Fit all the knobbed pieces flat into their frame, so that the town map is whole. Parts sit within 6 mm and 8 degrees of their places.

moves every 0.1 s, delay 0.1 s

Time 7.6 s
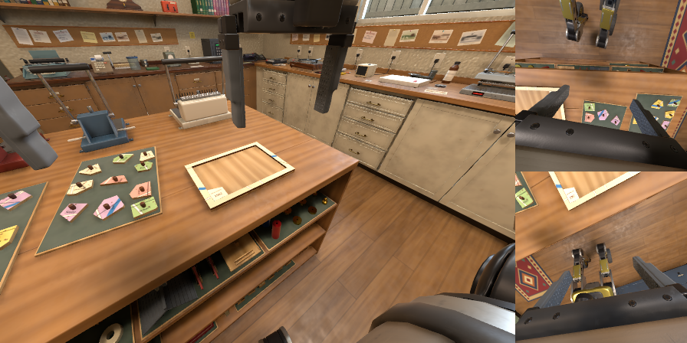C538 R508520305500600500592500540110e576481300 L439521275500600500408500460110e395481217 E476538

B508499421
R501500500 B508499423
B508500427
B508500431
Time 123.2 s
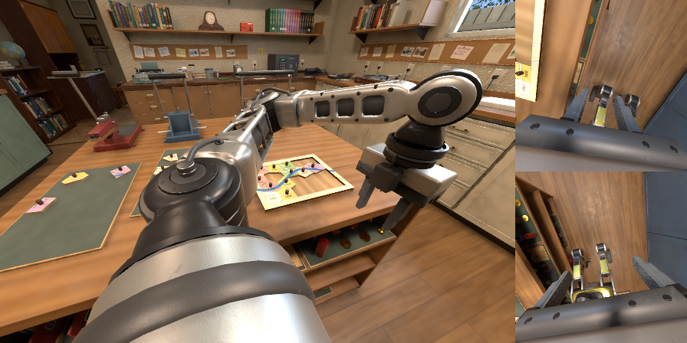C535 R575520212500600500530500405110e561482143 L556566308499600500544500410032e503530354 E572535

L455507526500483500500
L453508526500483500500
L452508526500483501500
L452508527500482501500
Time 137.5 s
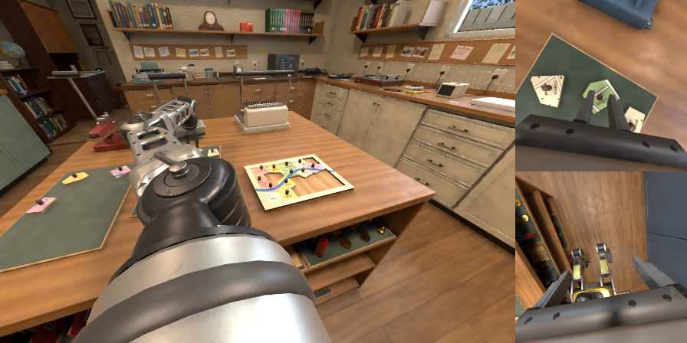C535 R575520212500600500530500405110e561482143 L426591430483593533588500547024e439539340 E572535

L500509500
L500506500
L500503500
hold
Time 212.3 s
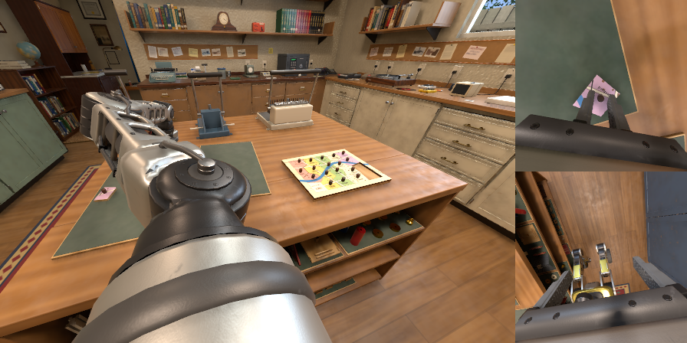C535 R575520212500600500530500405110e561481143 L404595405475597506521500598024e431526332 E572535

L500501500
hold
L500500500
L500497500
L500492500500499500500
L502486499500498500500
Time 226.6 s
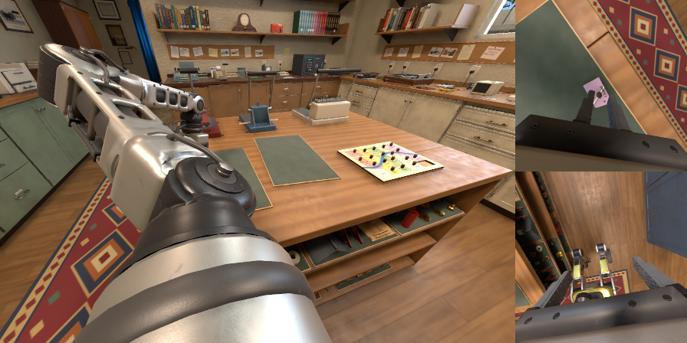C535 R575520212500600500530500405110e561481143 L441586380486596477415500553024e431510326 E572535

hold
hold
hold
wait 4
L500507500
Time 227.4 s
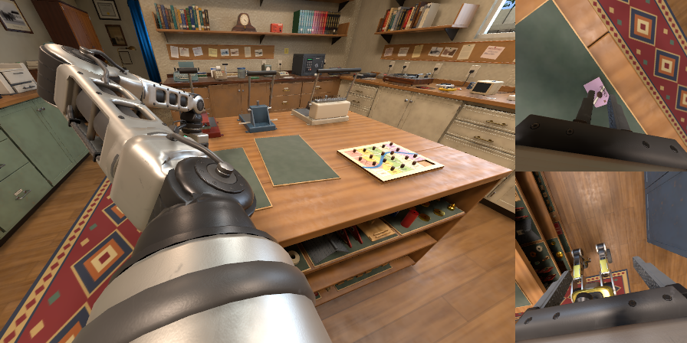C535 R575520212500600500530500405110e561481143 L441586380486596477415500553024e430510326 E572535

L501514500
L501517500
L500517500
L500513500
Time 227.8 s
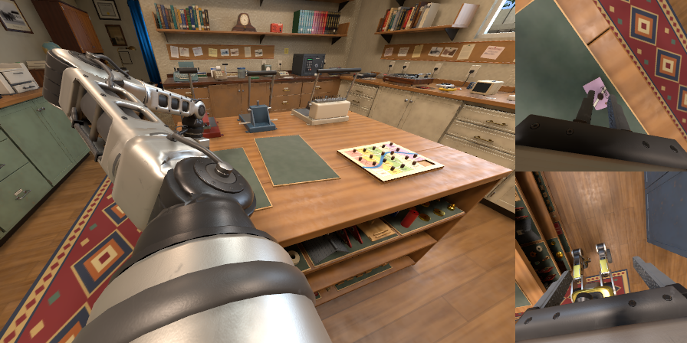C535 R575520212500600500530500405110e561481143 L441591379486596477415500553024e431511327 E572535

L500508500
L500503500
hold
L500500500501500500476
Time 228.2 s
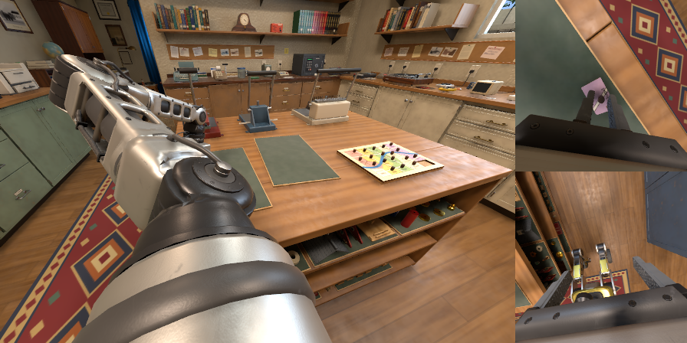C535 R575520212500600500530500405110e561481143 L441595379486596477415500553024e431513328 E572535

hold
hold
hold
L500499500
L500496500
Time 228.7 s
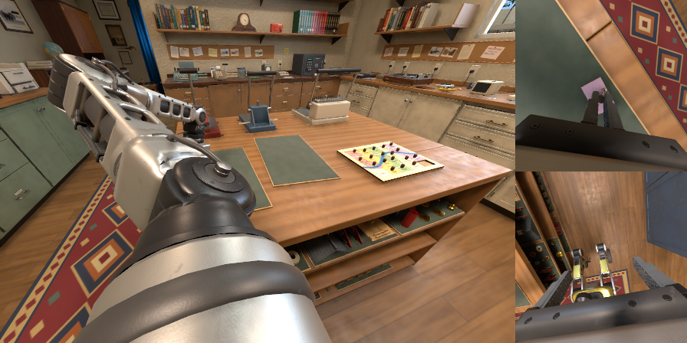C535 R575520212500600500530500405110e561481143 L441595379486597478415500553010e431513328 E572535

L500492500
L503486500
L507482499500498500500
L515481498500494500500
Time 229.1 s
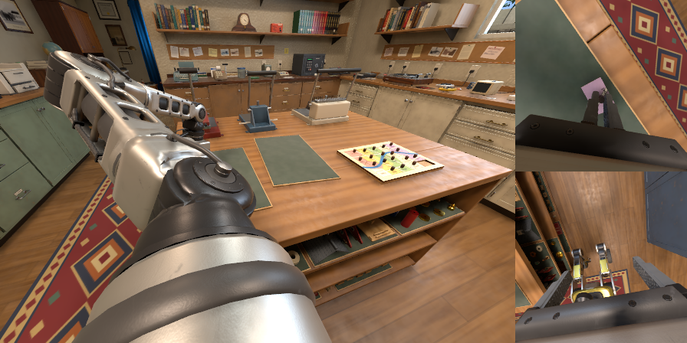C535 R575520212500600500530500405110e561481143 L441591379486597478415500553010e430511327 E572535

L525483498499490500500
L537490497499487500500
L546497496500484500500
L550500496500482499500
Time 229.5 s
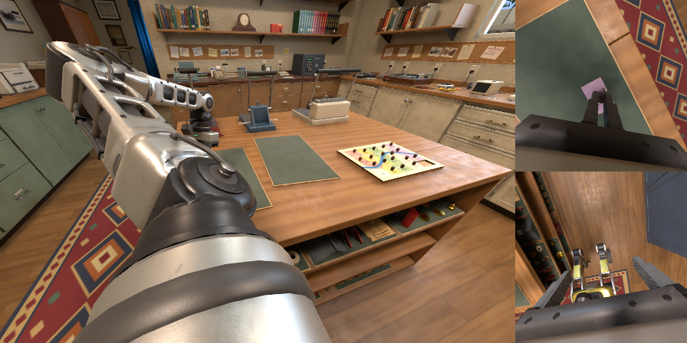C535 R575520212500600500530500405110e561481143 L452585379489596476408500540010e432509328 E572535

L551500496500481499500
L552500496500481500500
L552500496500481500500
L552500496500481499500
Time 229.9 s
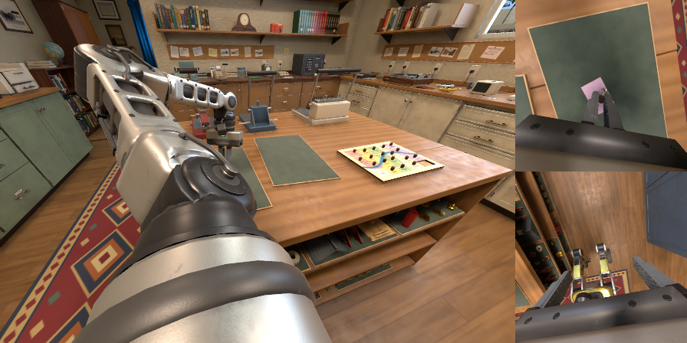C535 R575520212500600500530500405110e561481143 L475584377496597474401500513010e438509334 E572535

L552500496500481499500
L552500496500480500500
L552500497500480500500
L551500497500481499500
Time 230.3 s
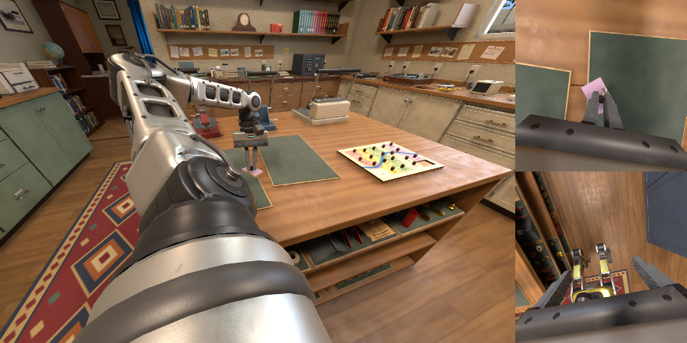C535 R575520212500600500530500405110e561481143 L498584375504596474401500484010e445513341 E572535

L551500497500481499500
L552500497500481500500
L552501497500481500500
L551501496501480500500
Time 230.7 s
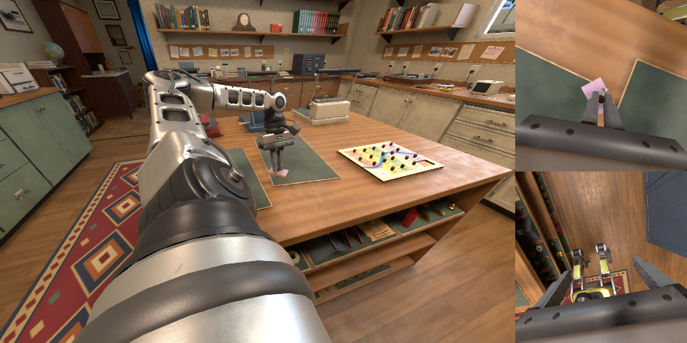C535 R575520212500600500530500405110e561481143 L521584373511596476410500456010e454520348 E572535

L551500497501480500500
L551499497500481499500
L551500497500481499500
L551500497500481500500e542530506
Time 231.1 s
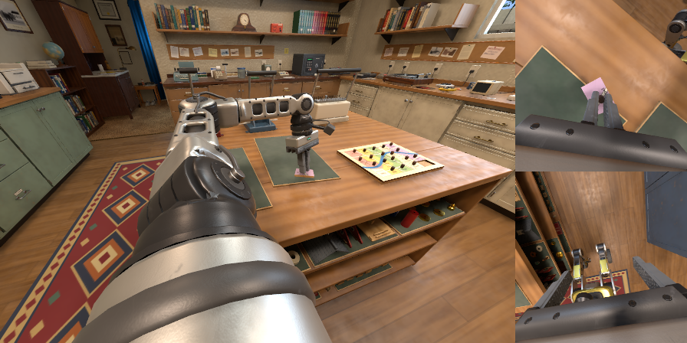C535 R575520212500600500530500405110e561481143 L544584372518597481426500432010e467534354 E572535

L551500497500481500500
L546500497501483500500
L539500498501485500500
L529500499500489499500
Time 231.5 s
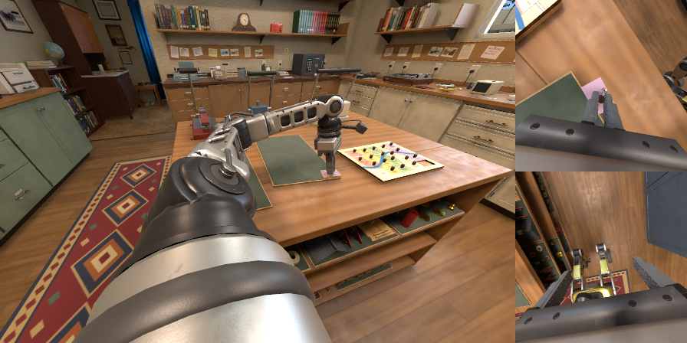C535 R575520212500600500530500405110e561481143 L566585370522597486448500415010e486545355 E572535

L520500499500493499500
L512500499500495500500
L506500500
L502501500
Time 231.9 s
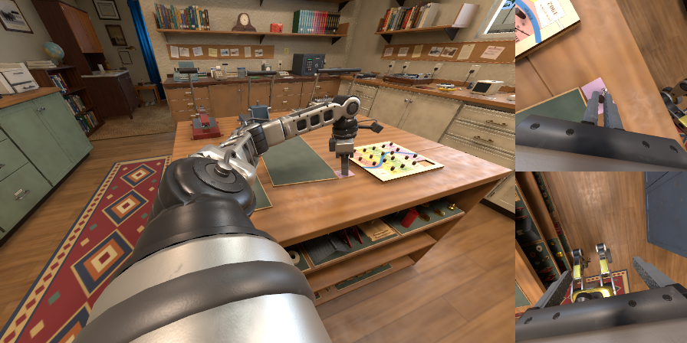C535 R575520212500600500530500405110e561481143 L576584370524597489460500408010e495548354 E572535

hold
hold
hold
B503500500
B509500500
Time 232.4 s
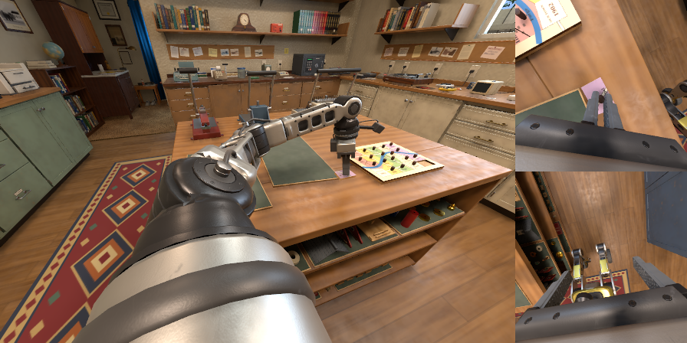C535 R575520212500600500530500405110e561481143 L576585370524597489460500408010e496548354 E572535

B518500500
B528500500
B537500500
B544500500
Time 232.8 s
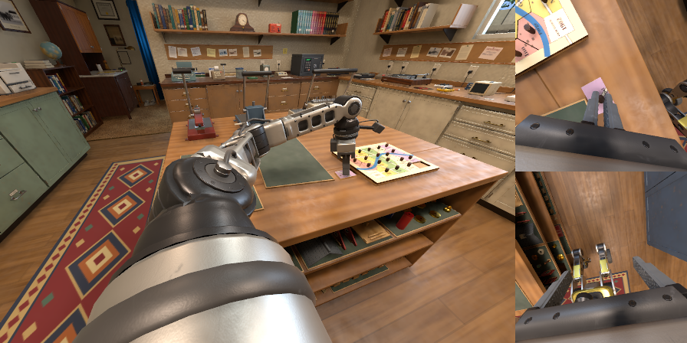C535 R575520212500600500530500405110e559481142 L576584370524596489460500408010e494548353 E572535

B551500500
B557500500
B561500500
B564500500
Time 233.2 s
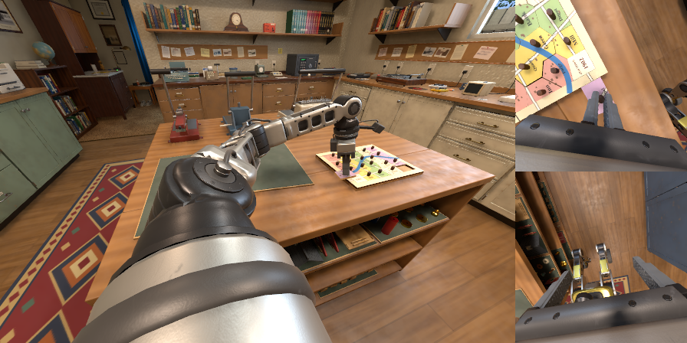C535 R575520212500600500530500405110e557481142 L576585370524597489460500408010e493548353 E572535

B567500500
B568500500
B567500500
B565500500
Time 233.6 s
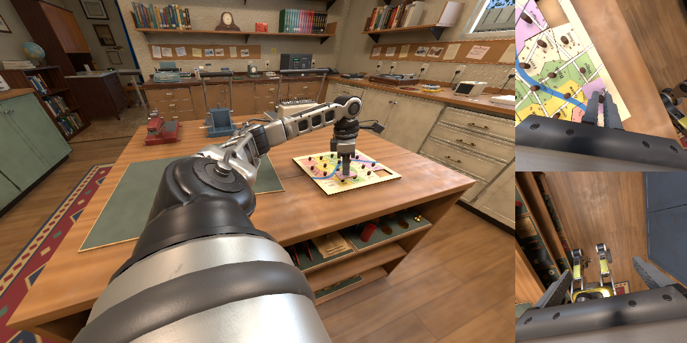C535 R575520212500600500530500405110e557481141 L576585370524597489460500408010e492548353 E572535

B562500500
B557500500
B551500500
B544500500
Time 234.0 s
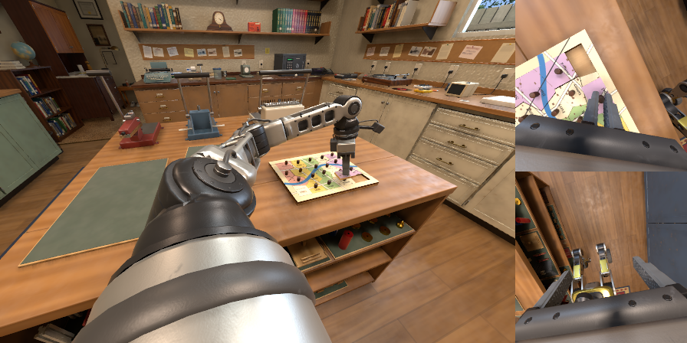C535 R575520212500600500530500405110e558481142 L576585370524597489460500408010e493548353 E572535

B537500500
B529500500
B519500499
B510500499
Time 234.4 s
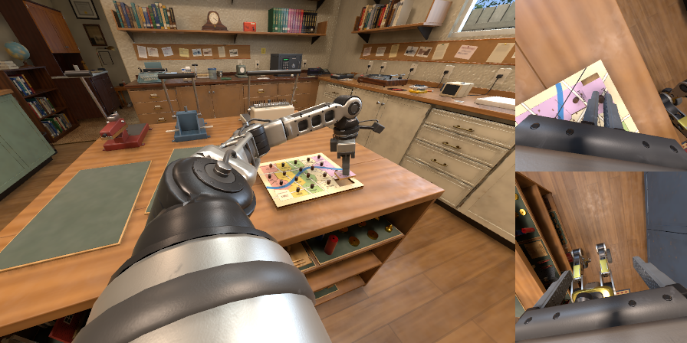C535 R575520212500600500530500405110e559481142 L576585370524597489460500408010e495548354 E572535

hold
hold
hold
hold
